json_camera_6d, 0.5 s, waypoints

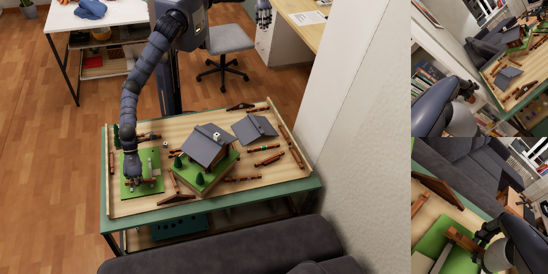R -285 189 1282, 1 69 73, 19 71 -68, 7, tips 15 36 124, 24 58 125, 6 57 125, -10 43 56, -22 42 51. L 291 -609 1581, 3 84 54, -8 -54 84, 96, tips 15 12 123, 21 -106 124, 4 -106 125, -13 -107 122, -28 -104 102. Base. Camera 1144, -1 -67 -74
{"right": {"position": [-0.285, 0.189, 1.282], "rotation": [0.982, -0.143, 0.123, 0.189, 0.711, -0.677], "gripper": 0.007, "thumb": [0.015, 0.036, 0.124], "index": [0.024, 0.058, 0.125], "middle": [0.006, 0.057, 0.125], "ring": [-0.010, 0.043, 0.056], "little": [-0.022, 0.042, 0.051]}, "left": {"position": [0.291, -0.609, 1.581], "rotation": [-0.996, 0.067, -0.051, -0.079, -0.539, 0.838], "gripper": 0.096, "thumb": [0.015, 0.012, 0.123], "index": [0.021, -0.106, 0.124], "middle": [0.004, -0.106, 0.125], "ring": [-0.013, -0.107, 0.122], "little": [-0.028, -0.104, 0.102]}, "base": [0.000, 0.000, 0.000]}

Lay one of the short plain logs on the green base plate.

{"right": {"position": [-0.284, 0.198, 1.289], "rotation": [0.968, -0.194, 0.157, 0.248, 0.700, -0.669], "gripper": 0.000, "thumb": [0.016, 0.050, 0.119], "index": [0.022, 0.052, 0.122], "middle": [0.005, 0.051, 0.121], "ring": [-0.010, 0.043, 0.056], "little": [-0.022, 0.042, 0.051]}, "left": {"position": [0.291, -0.609, 1.582], "rotation": [-0.996, 0.067, -0.051, -0.079, -0.539, 0.838], "gripper": 0.096, "thumb": [0.015, 0.012, 0.123], "index": [0.021, -0.106, 0.124], "middle": [0.004, -0.106, 0.125], "ring": [-0.013, -0.107, 0.122], "little": [-0.028, -0.104, 0.102]}, "base": [0.000, 0.000, 0.000]}
